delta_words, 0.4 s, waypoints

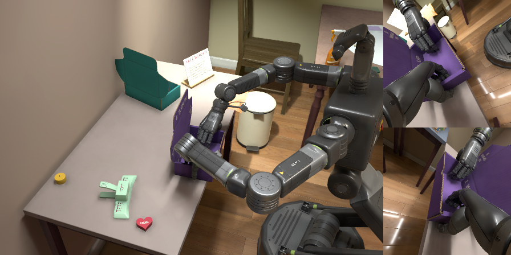R 105 1045 1161, -4 100 -3, -54 -4 -84, 62, tips 15 9 124, 21 86 126, 4 85 125, -12 85 122, -27 87 110. L 35 1039 973, -3 99 -13, -25 -13 -96, 36, tips 15 -28 125, 21 -77 125, 4 -80 125, -12 -73 121, -28 -67 109. Base. Camera 1861, 1 64 77, 100 -2 0

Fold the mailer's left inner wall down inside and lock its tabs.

R down 9 away 3 tipaway 0 open 2t500496500i501497500m501502501r500500500l500500500 L down 2 near 1 tipaway 0 close 9t501491498i500504500m500502500r500499500l500493500 B500500500
